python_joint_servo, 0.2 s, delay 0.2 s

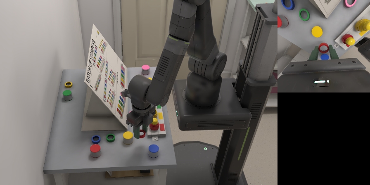R joints -48 34 116 0 30 -87, 335 206 74, 0 0 -100, -71 -71 0, 35. Torso joints 469. Base. Camera 385 1047 1013, -4 -75 -66, -100 5 0
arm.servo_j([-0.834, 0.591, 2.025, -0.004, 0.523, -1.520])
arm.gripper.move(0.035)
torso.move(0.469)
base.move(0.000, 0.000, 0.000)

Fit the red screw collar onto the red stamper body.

arm.servo_j([-0.822, 0.476, 2.162, -0.001, 0.500, -2.300])
arm.gripper.move(0.029)
